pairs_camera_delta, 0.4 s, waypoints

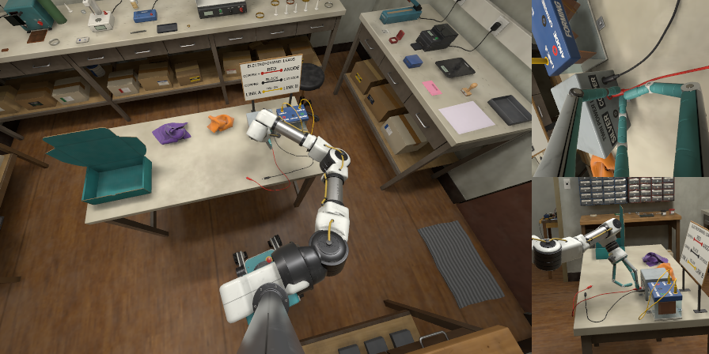R 15 -238 1146, 19 -13 97, -59 78 22, 9, tips 0 -6 198, 12 7 167, -8 11 201. Base. Camera 1821, 0 -40 -92

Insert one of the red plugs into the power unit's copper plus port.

position x=-3 y=-5 z=-3 rotation rx=-7.2 ry=+2.6 rz=+1.8 grip=-9 thumb thumb_x=+0 thumb_y=+8 thumb_z=-2 index index_x=+0 index_y=+0 index_z=+0 middle middle_x=+12 middle_y=-18 middle_z=-7 | base forward=+0 left=+0 turn_left=+0.0
